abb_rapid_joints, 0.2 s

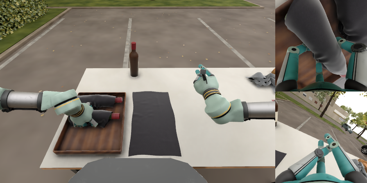R joints 89 56 -122 121 -4 -85 -126, 615 -286 1030, 100 1 0, 1 -100 0, 30, tips 0 34 129, 13 12 156, -15 8 156. L joints 90 51 -114 125 -146 80 61, 457 237 844, 31 0 -95, 95 0 31, 51, tips 0 49 146, 17 -20 143, -16 -20 144. Torso joints 360. Base. Head 0 45. Camera 107 0 1397, 71 0 -71, 0 -100 0
T_ROB_R: MoveAbsJ [89.5,56.2,-121.9,121.4,-3.8,-85.4,-126.3], vmax, fine, tool0;
T_ROB_R: g_MoveTo 29.8;
T_ROB_R: Set_thumb [0.0,33.5,129.5];
T_ROB_R: Set_index [12.9,12.2,155.7];
T_ROB_R: Set_middle [-15.5,8.0,155.7];
T_ROB_L: MoveAbsJ [89.8,50.9,-114.0,125.0,-146.3,79.6,61.0], vmax, fine, tool0;
T_ROB_L: g_MoveTo 51.4;
T_ROB_L: Set_thumb [0.0,49.4,146.4];
T_ROB_L: Set_index [16.6,-20.3,143.5];
T_ROB_L: Set_middle [-15.8,-19.8,143.8];
Set_torso [359.7];
Set_base [0.0,0.0,0.0];
Set_head [0.1,44.9];

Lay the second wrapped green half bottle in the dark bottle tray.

T_ROB_R: Set_index [13.5,12.3,155.3];
T_ROB_R: Set_middle [-15.4,7.9,155.7];
T_ROB_L: MoveAbsJ [90.1,50.9,-113.9,125.1,-146.1,79.9,61.0], vmax, fine, tool0;
T_ROB_L: g_MoveTo 36.5;
T_ROB_L: Set_thumb [0.0,27.6,142.9];
T_ROB_L: Set_index [10.9,-6.5,138.9];
T_ROB_L: Set_middle [-9.4,-5.1,139.0];
Set_base [0.0,0.1,0.0];
Set_head [0.2,44.9];
